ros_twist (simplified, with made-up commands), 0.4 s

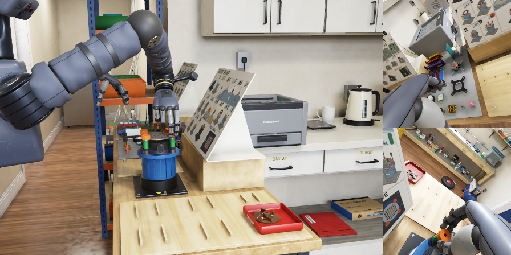R 500 -134 195, -1 -4 -100, -38 -92 4, 18, tips 15 29 125, 24 61 125, 7 62 126, -10 43 56, -22 42 51. L 472 305 240, 0 0 -100, -100 0 0, 96, tips 15 12 123, 21 -106 124, 4 -106 125, -13 -107 122, -28 -104 102. Base. Camera -62 -1149 446, 52 83 -20, 85 -53 -1

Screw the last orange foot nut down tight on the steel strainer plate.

right_twist: {linear: {x: 0.000, y: 0.000, z: 0.000}, angular: {x: -0.01, y: 0.00, z: -0.08}}
right_gripper: {position: 0.003}
right_thumb: {thumb_x: 0.000, thumb_y: 0.000, thumb_z: 0.000}
right_index: {index_x: 0.000, index_y: 0.000, index_z: 0.000}
right_middle: {middle_x: 0.000, middle_y: 0.000, middle_z: 0.000}
right_ring: {ring_x: 0.000, ring_y: 0.000, ring_z: 0.000}
right_little: {little_x: 0.000, little_y: 0.000, little_z: 0.000}
left_twist: {linear: {x: 0.000, y: 0.000, z: 0.000}, angular: {x: 0.00, y: 0.00, z: 0.00}}
left_gripper: {position: 0.096}
left_thumb: {thumb_x: 0.000, thumb_y: 0.000, thumb_z: 0.000}
left_index: {index_x: 0.000, index_y: 0.000, index_z: 0.000}
left_middle: {middle_x: 0.000, middle_y: 0.000, middle_z: 0.000}
left_ring: {ring_x: 0.000, ring_y: 0.000, ring_z: 0.000}
left_little: {little_x: 0.000, little_y: 0.000, little_z: 0.000}
cmd_vel: {linear: {x: 0.000, y: 0.000}, angular: {z: 0.000}}
